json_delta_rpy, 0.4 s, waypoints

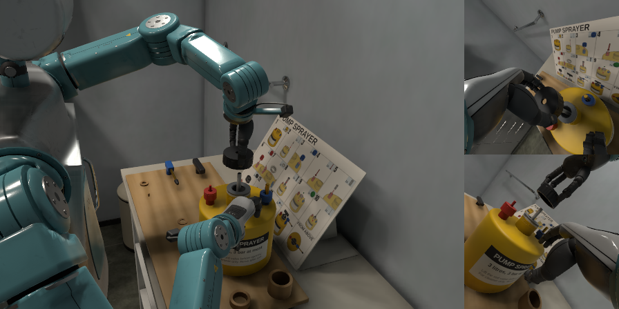R 444 -59 167, 41 33 -85, 67 52 52, 70, tips 15 5 125, 24 89 125, 6 89 125. L 470 50 298, -1 1 -100, -28 -96 0, 63, tips 15 -9 125, 24 -87 126, 6 -87 125. Base. Camera 143 -644 696, 36 81 -47, 92 -39 5

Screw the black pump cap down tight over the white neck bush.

{"right": {"position": {"x": -0.1, "y": -0.1, "z": -0.4}, "rotation": {"roll": -0.2, "pitch": 0.0, "yaw": 0.0}, "grip": 0.73, "thumb": {"thumb_x": 0.1, "thumb_y": -0.7, "thumb_z": 0.0}, "index": {"index_x": 0.0, "index_y": 0.2, "index_z": 0.0}, "middle": {"middle_x": 0.0, "middle_y": 0.2, "middle_z": 0.0}}, "left": {"position": {"x": 2.8, "y": -10.1, "z": -15.7}, "rotation": {"roll": -0.1, "pitch": -0.6, "yaw": 4.6}, "grip": 0.50, "thumb": {"thumb_x": 2.0, "thumb_y": -20.0, "thumb_z": -2.0}, "index": {"index_x": -1.0, "index_y": 10.4, "index_z": -0.1}, "middle": {"middle_x": 0.0, "middle_y": 10.0, "middle_z": -1.0}}, "base": {"forward": 0.1, "left": 0.0, "turn_left": 0.0}}
